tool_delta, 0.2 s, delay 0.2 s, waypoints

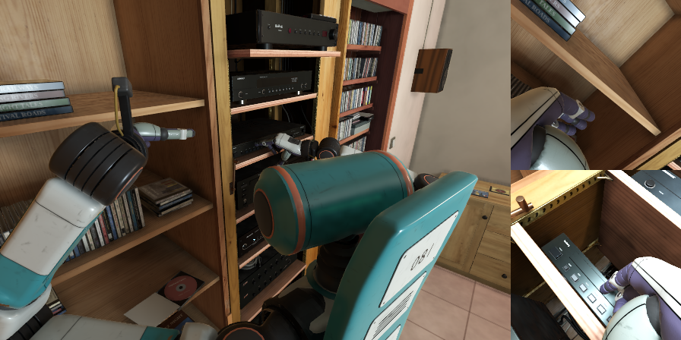R 36 322 922, -68 60 42, -64 -77 8, 65, tips 15 -10 122, 16 103 119, 7 36 86, -9 31 78, -18 32 71. L -174 125 499, 48 14 87, 88 -7 -47, 93, tips 15 10 122, 21 -103 119, 4 -105 123, -13 -106 119, -28 -102 98. Camera 740, -1 38 92, 100 1 0

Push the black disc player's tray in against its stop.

R498500510502500501502t500500500i499503499m500499500r500499498l501500500 L500500500500500500500
